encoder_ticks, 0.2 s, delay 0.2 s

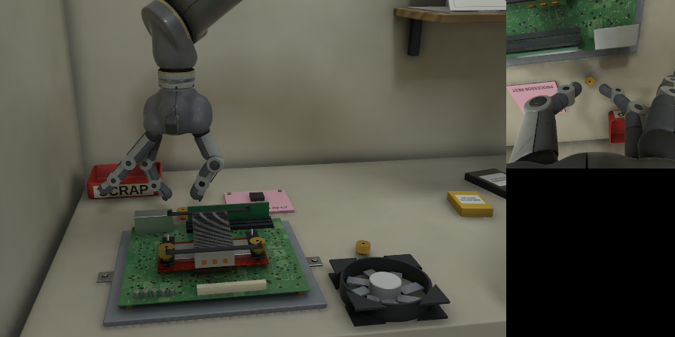R joints -13 57 -16 66 -2 68 -54, 758 58 59, 1 1 -100, 86 51 1, 31, tips 0 -28 176, 30 123 159, 0 26 178, -30 122 159. Torso joints 764. Base. Camera 202 707 398, 50 -80 -34, -85 -53 0
1897,2699,1865,2800,2022,2823,1434,31,0,-28,176,30,123,159,0,26,178,-30,122,159,764,0,0,2048

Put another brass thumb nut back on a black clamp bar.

1899,2711,1869,2800,2028,2806,1439,31,0,-29,176,30,125,157,0,26,178,-30,126,156,764,0,0,2048
